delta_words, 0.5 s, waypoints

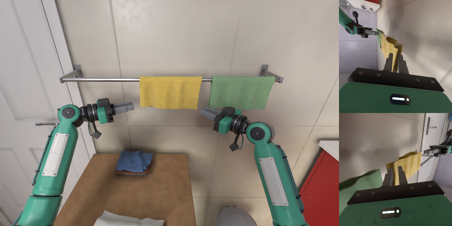R 138 300 574, -70 0 71, -71 9 -70, 16. L -156 287 593, 92 -1 39, -39 -4 92, 16. Base. Head 0 28. Camera 1459, 0 47 88, 100 0 0

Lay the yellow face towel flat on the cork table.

R left 25 up 1 away 30 tipnear 1 L right 30 down 3 away 19 tipnear 2 cw 5 B500500500 E500501
